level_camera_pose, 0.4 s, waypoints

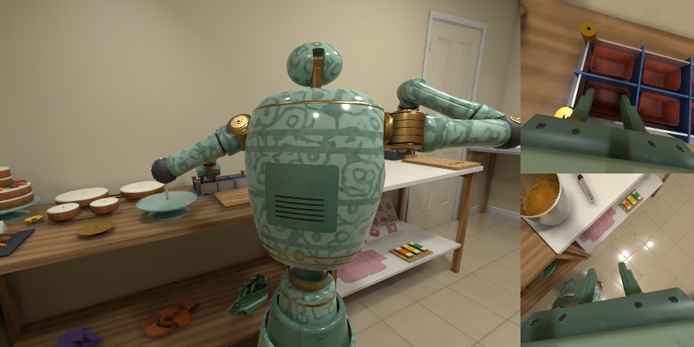R 560 112 970, 13 91 38, 99 -9 -11, 40. L -284 325 1214, -22 85 48, 91 0 42, 46. Base. Camera 1222, -1 22 97, 100 3 0
R640528493513591538599491489040 L429581554478585548591500542046 B500500500

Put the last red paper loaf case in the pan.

R640528493513591538599490488040 L429582554477585548590500543047
